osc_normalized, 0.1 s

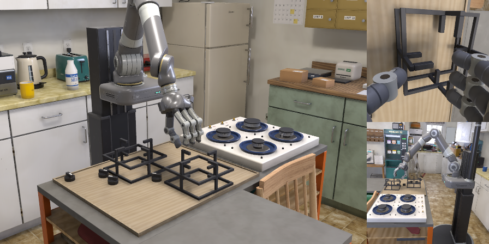R 660 -213 157, 42 -1 -91, 91 -3 42, 58, tips 0 -41 176, 30 40 178, 0 40 178, -30 39 178. Base. Camera 1625 -1164 645, -68 67 -30, 70 71 0

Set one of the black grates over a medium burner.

[0.002, -0.005, -0.001, 0.000, 0.000, 0.000, 0.23, 0.000, 0.000, 0.000, 0.000, 0.000, 0.000, 0.000, 0.000, 0.000, 0.000, 0.000, 0.000, 0.000, 0.000, 0.000]
